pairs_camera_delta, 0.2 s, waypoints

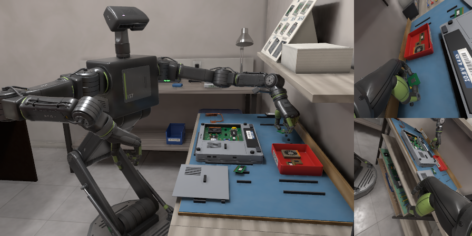R -151 143 895, 4 95 32, 85 -19 48, 19, tips 15 24 124, 15 71 126, 6 44 74, -10 41 66, -22 39 59. L 437 61 1181, 3 96 29, -28 -27 92, 18, tips 17 -23 107, 17 -68 108, 6 -44 64, -10 -41 57, -22 -41 52. Base. Camera 485, -3 -95 -31

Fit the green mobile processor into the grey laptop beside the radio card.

R: grip=+1 thumb thumb_x=+0 thumb_y=+0 thumb_z=+0 index index_x=+0 index_y=+0 index_z=+0 middle middle_x=+0 middle_y=+0 middle_z=+0 ring ring_x=+0 ring_y=+0 ring_z=+0 little little_x=+1 little_y=+1 little_z=-1 | L: position x=-27 y=-16 z=-2 rotation rx=+0.2 ry=-6.5 rz=-0.8 grip=-15 thumb thumb_x=+1 thumb_y=-13 thumb_z=-5 index index_x=+2 index_y=+14 index_z=-6 middle middle_x=+0 middle_y=-1 middle_z=-1 ring ring_x=+0 ring_y=-1 ring_z=-1 little little_x=+0 little_y=-1 little_z=-1 | base forward=+0 left=+0 turn_left=+0.0
